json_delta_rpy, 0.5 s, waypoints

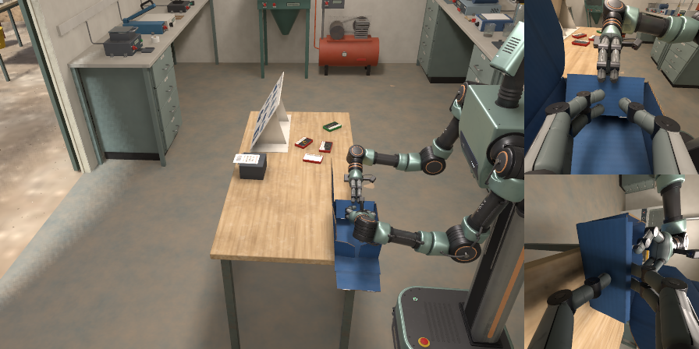R 482 -58 858, 1 92 -40, -1 40 92, 23, tips 0 -10 142, 12 30 147, -12 30 148. L 473 22 883, 0 -91 -41, -100 0 0, 19, tips 0 19 145, 12 -17 146, -12 -18 146. Base. Camera 635 1362 1955, 13 -82 -56, -99 -13 -4

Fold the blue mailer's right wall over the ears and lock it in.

{"right": {"position": {"x": -3.3, "y": -0.4, "z": -4.6}, "rotation": {"roll": -0.8, "pitch": 0.7, "yaw": 0.1}, "grip": 0.05, "thumb": {"thumb_x": 0.0, "thumb_y": 2.0, "thumb_z": -0.1}, "index": {"index_x": 0.0, "index_y": -17.0, "index_z": -4.0}, "middle": {"middle_x": 0.0, "middle_y": -18.0, "middle_z": -5.0}}, "left": {"position": {"x": 0.0, "y": -19.9, "z": -25.8}, "rotation": {"roll": 0.7, "pitch": 0.0, "yaw": 0.0}, "thumb": {"thumb_x": 0.0, "thumb_y": 0.2, "thumb_z": -0.2}, "index": {"index_x": 0.0, "index_y": -0.4, "index_z": 0.1}, "middle": {"middle_x": 0.0, "middle_y": -0.4, "middle_z": 0.1}}, "base": {"forward": -0.2, "left": 0.1, "turn_left": 0.0}}
